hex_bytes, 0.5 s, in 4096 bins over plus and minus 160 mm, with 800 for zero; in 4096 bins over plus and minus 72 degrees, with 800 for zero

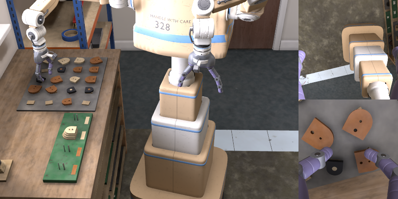R -537 1139 1683, 1 100 0, -43 0 -91, 47, tips 0 -32 146, 0 32 147. L 156 899 1232, 0 100 0, -96 0 29, 126, tips 0 75 146, 0 -74 147. Base. Camera 2022, -2 61 79, 100 3 0

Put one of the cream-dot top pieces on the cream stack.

4EF6919617FD7FB840A108008008008008008008057FF803800800800000800800800800800800800800800
